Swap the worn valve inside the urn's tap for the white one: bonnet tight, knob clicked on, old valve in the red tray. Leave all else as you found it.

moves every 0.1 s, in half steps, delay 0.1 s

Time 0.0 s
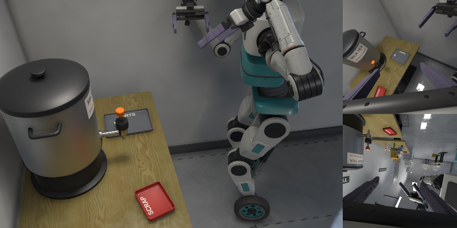C542 R519676577500507400600497500128e563732637 L532658519436573523558526577128e595651444

hold
B502500503
B506500512
B512500523
B519501534
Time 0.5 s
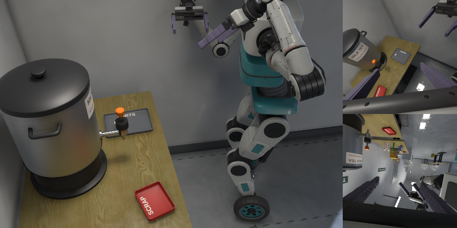C542 R518676575502507400600498502128e561732636 L532658517435573522556526579128e595651444

L499500498 B525501545
R498500496 B529501555
B533502562
B537502568
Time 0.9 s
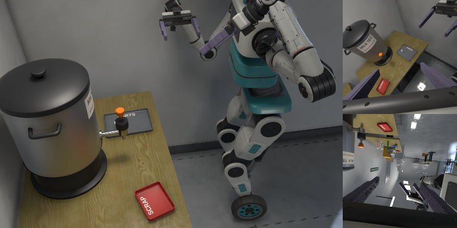C542 R508676562517507402599497517128e544732630 L531658506433573512544526586128e603651443

L499502498 B539503573
B541503576
B541503577
B541503577
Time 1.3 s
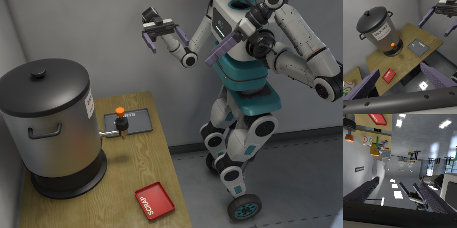C542 R497676539538507408592497538128e518732613 L531658490432573497524526594128e615651444

B540503575
B538502570
B534502564
B530502557
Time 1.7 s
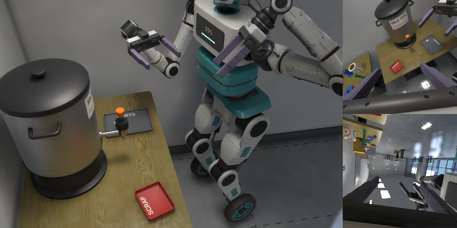C542 R491676517556507417583497556128e494732591 L535658476434573484505526596128e628651448

B526502548
B521501538
R499500503 B515500528
B508500517
